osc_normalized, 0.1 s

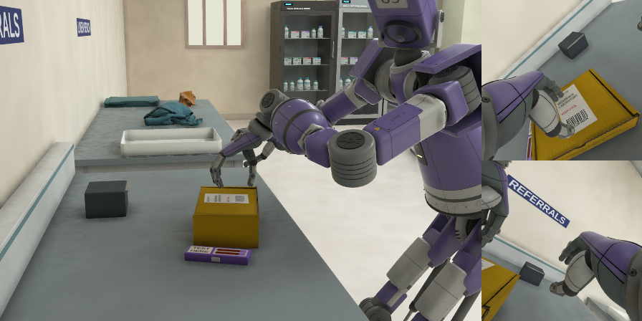R 498 -176 962, 81 -6 -58, 57 -11 81, 49, tips 15 15 124, 21 79 125, 4 79 125, -13 79 122. L 539 2 932, -1 0 -100, -99 16 1, 62, tips 15 -10 124, 21 -88 125, 4 -86 125, -13 -84 122. Base. Camera 729 1326 1311, -15 -96 -24, -99 15 0

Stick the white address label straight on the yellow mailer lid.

[0.000, 0.000, 0.000, 0.000, 0.000, 0.000, -0.67, 0.000, -0.036, 0.000, 0.000, 0.031, 0.000, 0.000, 0.034, 0.000, -0.001, 0.031, 0.000, -0.022, 0.105, 0.060, 0.000, 0.000, 0.000, -0.88, 0.000, 0.031, -0.005, 0.000, -0.022, 0.000, 0.000, -0.033, 0.000, 0.000, -0.040, -0.003, 0.000, 0.000, 0.000]
